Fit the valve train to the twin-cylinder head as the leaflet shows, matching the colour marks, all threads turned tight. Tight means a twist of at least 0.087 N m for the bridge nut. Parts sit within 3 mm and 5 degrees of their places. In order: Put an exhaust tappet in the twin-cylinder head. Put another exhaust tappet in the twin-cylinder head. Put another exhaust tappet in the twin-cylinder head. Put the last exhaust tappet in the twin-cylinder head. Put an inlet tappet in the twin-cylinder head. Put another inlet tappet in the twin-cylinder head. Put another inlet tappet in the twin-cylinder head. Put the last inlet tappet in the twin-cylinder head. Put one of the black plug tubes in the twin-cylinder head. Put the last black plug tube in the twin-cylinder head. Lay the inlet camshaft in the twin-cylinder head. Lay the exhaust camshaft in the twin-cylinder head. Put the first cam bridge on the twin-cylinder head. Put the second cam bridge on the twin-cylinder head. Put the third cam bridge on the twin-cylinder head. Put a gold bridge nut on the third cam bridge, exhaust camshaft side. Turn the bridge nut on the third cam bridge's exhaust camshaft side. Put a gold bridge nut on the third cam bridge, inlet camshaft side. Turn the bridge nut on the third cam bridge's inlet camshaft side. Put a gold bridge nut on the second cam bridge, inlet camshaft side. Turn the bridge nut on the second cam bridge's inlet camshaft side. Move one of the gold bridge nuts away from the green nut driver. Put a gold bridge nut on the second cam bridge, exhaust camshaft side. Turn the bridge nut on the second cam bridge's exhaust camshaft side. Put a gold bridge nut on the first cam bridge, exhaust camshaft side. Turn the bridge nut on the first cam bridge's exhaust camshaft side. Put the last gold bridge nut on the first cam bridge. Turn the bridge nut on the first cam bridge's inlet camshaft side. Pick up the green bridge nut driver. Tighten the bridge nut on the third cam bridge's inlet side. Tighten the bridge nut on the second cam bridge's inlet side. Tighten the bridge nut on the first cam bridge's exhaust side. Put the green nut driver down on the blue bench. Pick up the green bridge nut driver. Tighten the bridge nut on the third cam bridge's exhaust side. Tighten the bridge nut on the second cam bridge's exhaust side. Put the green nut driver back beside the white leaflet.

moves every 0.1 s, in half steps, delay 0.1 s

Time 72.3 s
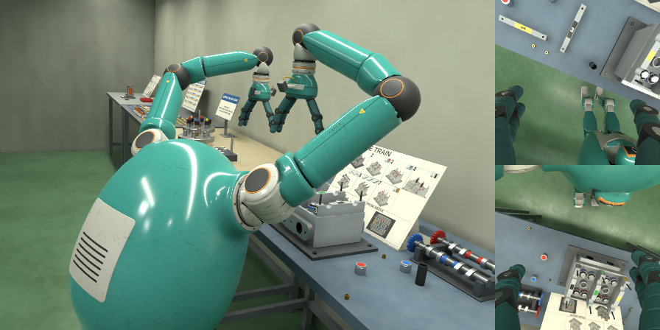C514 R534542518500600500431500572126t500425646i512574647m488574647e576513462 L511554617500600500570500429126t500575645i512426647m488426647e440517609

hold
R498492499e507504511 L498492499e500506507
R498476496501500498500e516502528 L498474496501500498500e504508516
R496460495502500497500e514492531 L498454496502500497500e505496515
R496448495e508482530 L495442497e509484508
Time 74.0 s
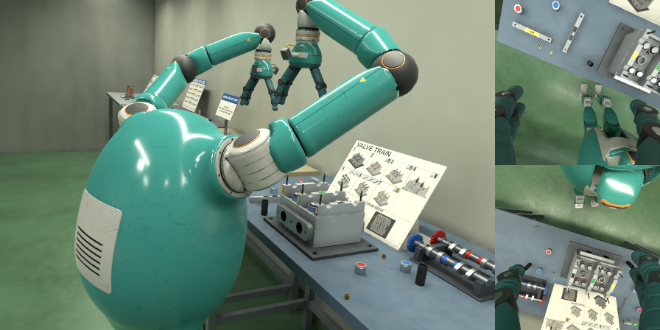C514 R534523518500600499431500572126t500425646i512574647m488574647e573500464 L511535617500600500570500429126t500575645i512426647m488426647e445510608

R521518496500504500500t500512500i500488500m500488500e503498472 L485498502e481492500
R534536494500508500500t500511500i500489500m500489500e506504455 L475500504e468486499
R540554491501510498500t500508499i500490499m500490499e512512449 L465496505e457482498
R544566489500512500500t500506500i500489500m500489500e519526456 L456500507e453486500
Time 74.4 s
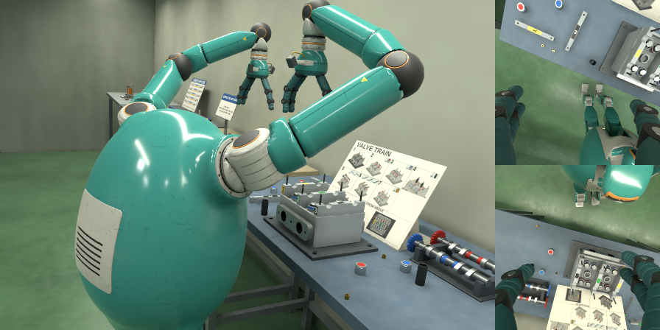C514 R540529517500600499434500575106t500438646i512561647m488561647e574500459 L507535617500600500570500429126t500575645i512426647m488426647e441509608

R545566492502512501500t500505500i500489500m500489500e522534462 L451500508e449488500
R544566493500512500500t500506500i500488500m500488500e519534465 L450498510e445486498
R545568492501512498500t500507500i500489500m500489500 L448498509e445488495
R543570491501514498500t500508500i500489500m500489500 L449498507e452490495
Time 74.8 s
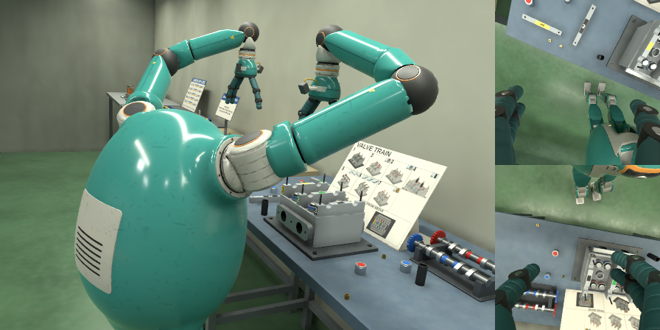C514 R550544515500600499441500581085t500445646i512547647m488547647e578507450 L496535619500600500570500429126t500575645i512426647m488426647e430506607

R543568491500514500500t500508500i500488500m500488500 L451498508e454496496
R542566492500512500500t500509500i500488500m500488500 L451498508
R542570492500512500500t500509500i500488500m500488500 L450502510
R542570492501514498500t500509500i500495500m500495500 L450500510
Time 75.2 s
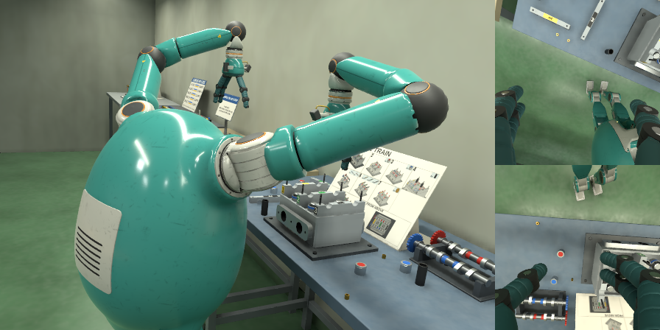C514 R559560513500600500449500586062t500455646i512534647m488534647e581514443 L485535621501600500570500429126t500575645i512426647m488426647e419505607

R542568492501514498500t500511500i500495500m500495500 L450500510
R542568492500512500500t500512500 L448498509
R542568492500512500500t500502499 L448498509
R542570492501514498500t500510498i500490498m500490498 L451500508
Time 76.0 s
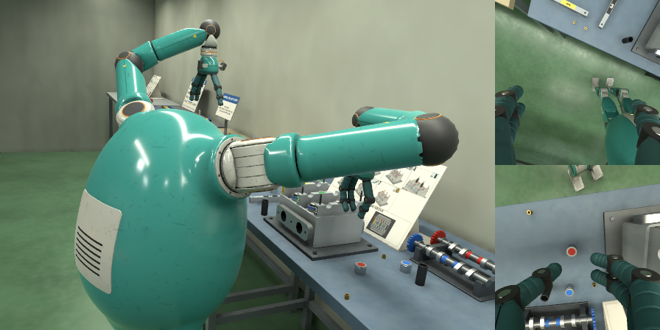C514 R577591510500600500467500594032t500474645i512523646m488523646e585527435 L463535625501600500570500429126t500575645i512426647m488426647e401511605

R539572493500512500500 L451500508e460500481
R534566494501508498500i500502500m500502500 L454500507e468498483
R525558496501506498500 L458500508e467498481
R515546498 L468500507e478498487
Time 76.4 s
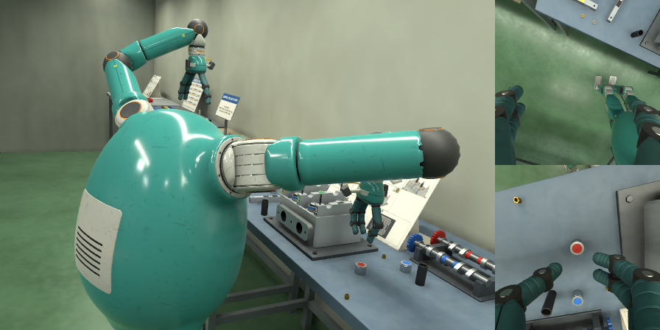C514 R585606508500600500474500597038t500472646i512527647m488527647e586533434 L453535627501600500570500429126t500575645i512426647m488426647e392511602

R505534499 L476500505e486500492
R502516501 L486498504
hold
R500500500
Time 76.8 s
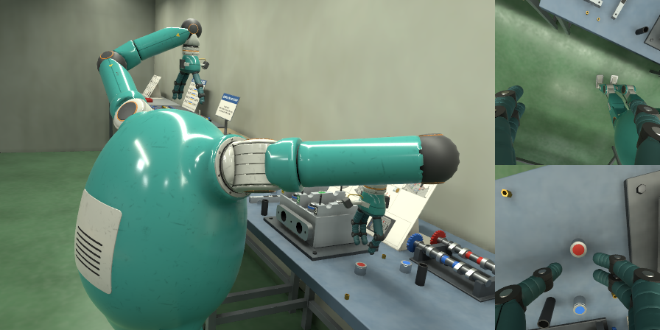C514 R586612508500600500475500597038t500472646i512527647m488527647e587536435 L448535628500600500570500429126t500575645i512426647m488426647e388511599

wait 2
R496508500
R491520499
R491532499
R496538500
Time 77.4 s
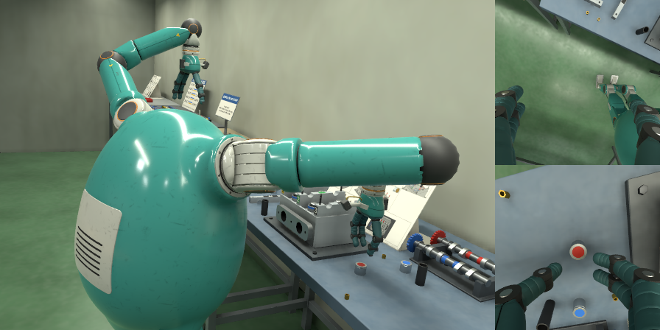C514 R586615508501600500475500597038t500472646i512527647m488527647e587537435 L448535628500600500570500429126t500575645i512426647m488426647e388511599

R500542500
R502540501
R500532500
R500524500501500503500
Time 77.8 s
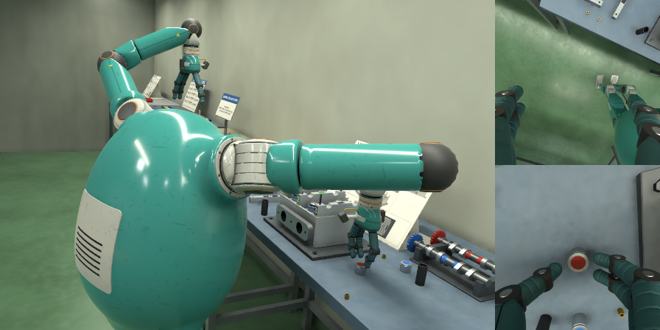C514 R585623508500600500475500597038t500472646i512527647m488527647e588541436 L448535628500600500570500429126t500575645i512426647m488426647e388511600

R500514500
hold
R500500500
Rt500503500i500498500m500498500
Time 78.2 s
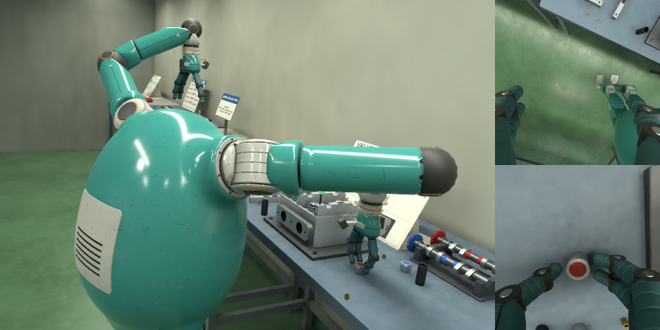C514 R585627508499600500475499597038t500472646i512527647m488527647e588543437 L448535628500600500570500429126t500575645i512426647m488426647e388511600

Rt500506500i500490500m500490500
Ri500495500m500495500
Rt500506500i500495500m500495500
Rt500501500i500499500m500499500
Rt500504498i500496499m500496499
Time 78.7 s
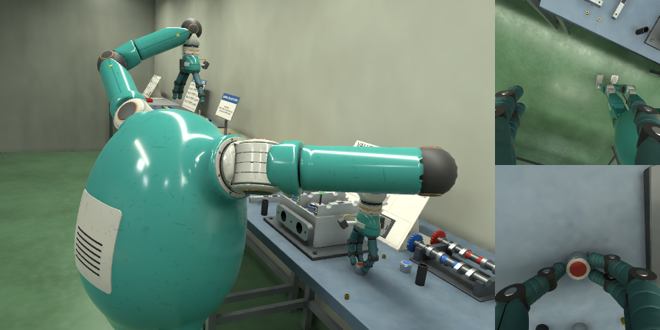C514 R585627508499600500475499597026t500478646i512521647m488521647e588543437 L448535628500600500570500429126t500575645i512426647m488426647e388511600

Rt500505498i500495499m500495499
hold
Rt500505499
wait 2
R500486500
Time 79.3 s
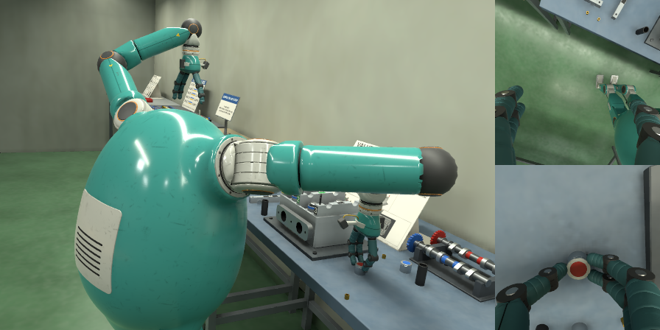C514 R585627508499600500475499597023t500479645i512519647m488519647e588543437 L448535628500600500570500429126t500575645i512426647m488426647e388511600

R500470504
R500454516500488500500
R498446531500474500500
R499440546500460500500
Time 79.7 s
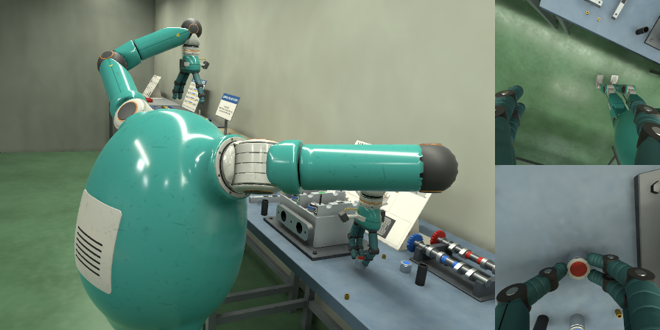C514 R585621510499600501472499596023t500479645i512519647m488520647e588541437 L448535628500600500570500429126t500575645i512426647m488426647e388511600

R499436553500448500500e505478547
R499436557499438502500e504478551
R498438559499432502500e502484555
R497438561500430500500e500486556
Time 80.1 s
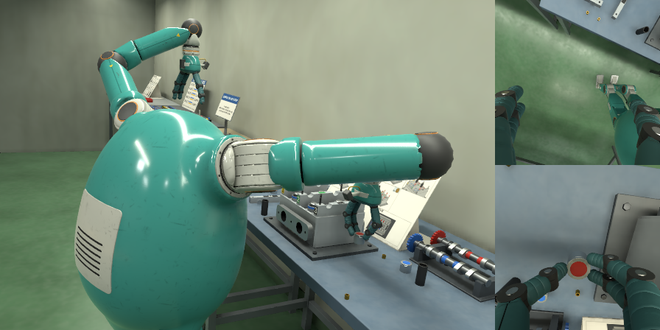C514 R585607521499600500438499579023t500479645i512519647m488520647e589537446 L448535628500600500570500429126t500575645i512426647m488426647e389512600

R498442562500428500500e498486559
R498446562500428500500
R498446566502428501500
R499448569502428501500
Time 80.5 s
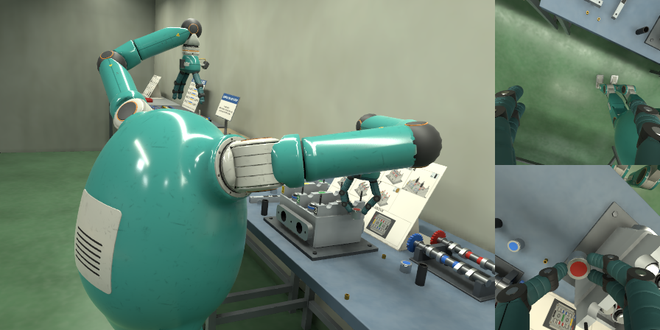C514 R584594534499600500407499536023t500479645i512519647m488520647e588534459 L448535628500600500570500429126t500575645i512426647m488426647e388511599

R499452569500430500500
R498464573500436500500
R497480575502442501500e477494577
R498510559502454501500
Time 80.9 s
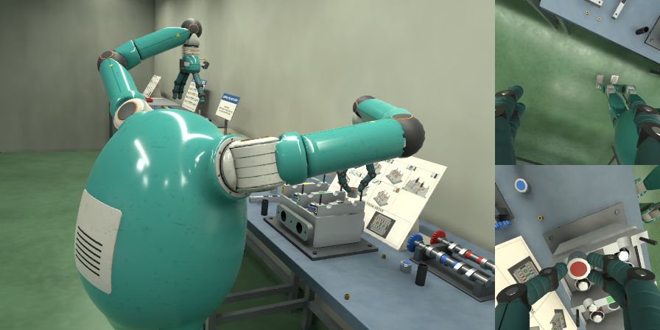C514 R584584550498600499401498484023t500479645i512519647m488520647e585532475 L448535628500600500570500429126t500575645i512426647m488426647e388511599

R499536537501468498500
R500542516501484498500
R501530505
R500516500
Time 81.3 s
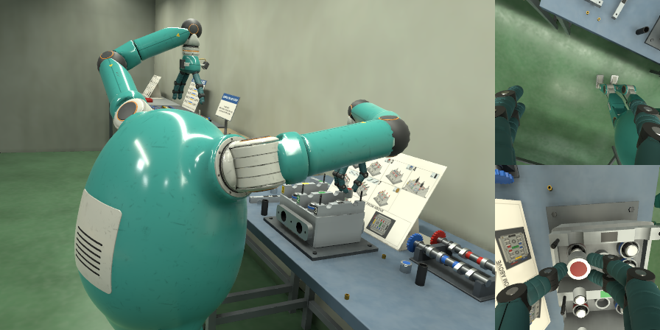C514 R583590559498600499409497460023t500479645i512519647m488520647e583535484 L448535628500600500570500429126t500575645i512426647m488426647e388511600

R498506499500500500500
R500500500
hold
hold
R500504500
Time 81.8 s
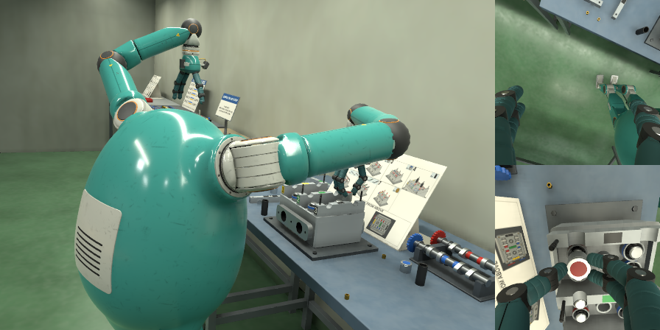C514 R583592559498600499409498459023t500479645i512519647m488520647e583536484 L448535628500600500570500429126t500575645i512426647m488426647e388511599

R500508500
R500512500
R501512503
R501510503
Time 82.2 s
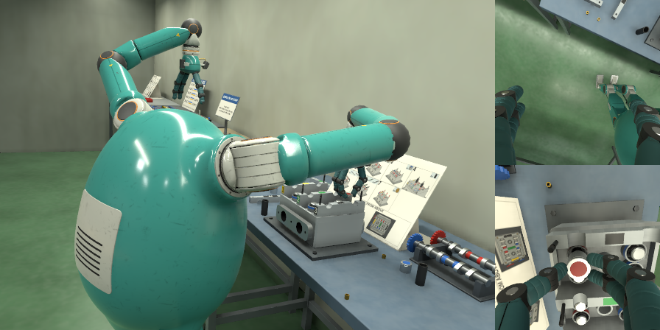C514 R583593559498600499409498459023t500479645i512519647m488520647e583537484 L448535628500600500570500429126t500575645i512426647m488426647e388511599

R500510500
R501512498
R501512498
R501510498
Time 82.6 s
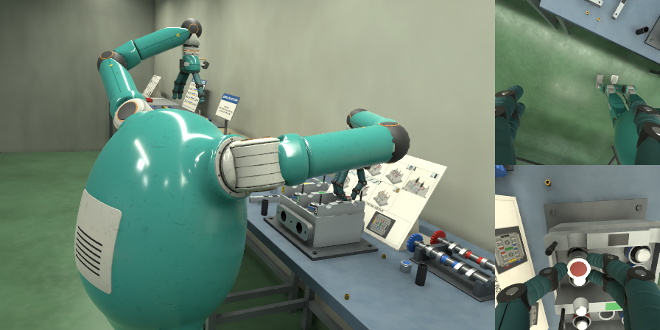C514 R583596559498600499409498459023t500479645i512519647m488520647e583539484 L448535628500600500570500429126t500575645i512426647m488426647e388511599

R501506498
R502502501
R501500503
R499502502
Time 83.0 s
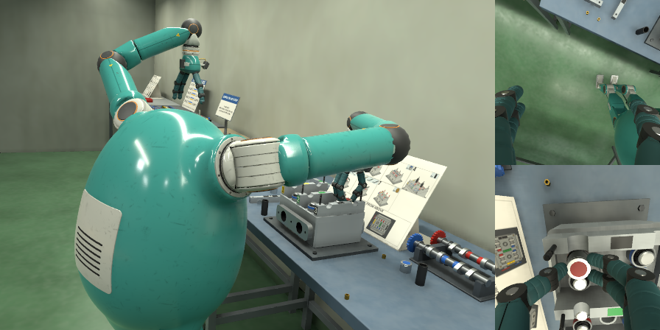C514 R584597559498600499409498459023t500480645i512519647m488520647e584540484 L448535628500600500570500429126t500575645i512426647m488426647e388511599

R497502501
hold
R498502499
hold
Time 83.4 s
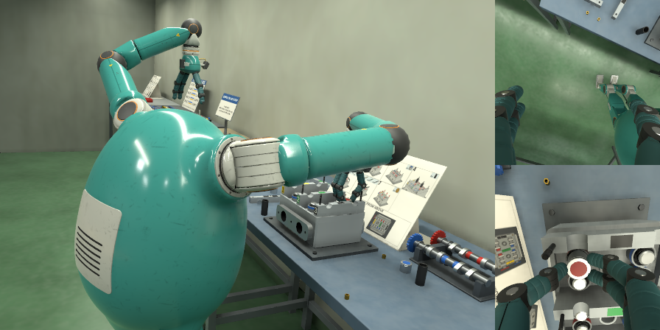C514 R583598559498600499409498460023t500480645i512519647m488520647e583540484 L448535628500600500570500429126t500575645i512426647m488426647e388511599

R501500498
R503500499
hold
R502502501
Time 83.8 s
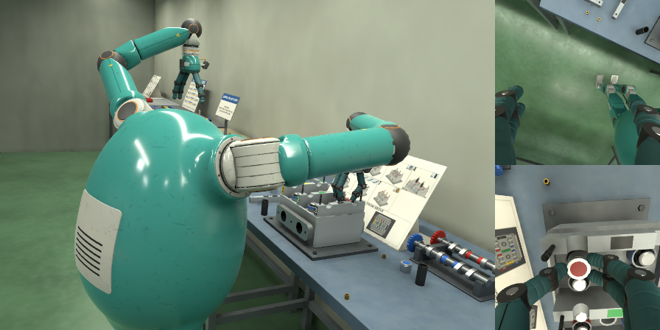C514 R583598559498600499409498459023t500480645i512519647m488520647e584540484 L448535628500600500570500429126t500575645i512426647m488426647e388511599

R502504501
R500508500
R500510500
R500510500
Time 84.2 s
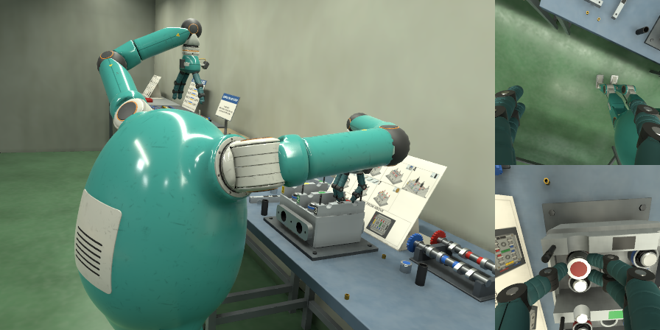C514 R583599559498600499409498459023t500480645i512519647m488520647e584540484 L448535628500600500570500429126t500575645i512426647m488426647e388511599

R500508500
R500506500
R500504500
hold
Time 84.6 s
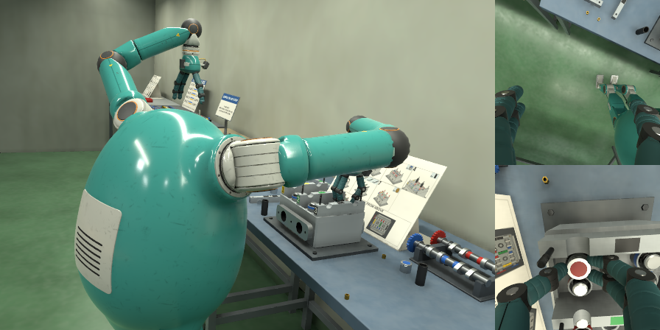C514 R583601559498600499409498459023t500480645i512519647m488520647e584541484 L448535628500600500570500429126t500575645i512426647m488426647e388511599

hold
R500500500500498500500t500503499
R500500500500496500500t500501500i500499500m500499500
R500500500500494500500t500499500i500501500m500501500
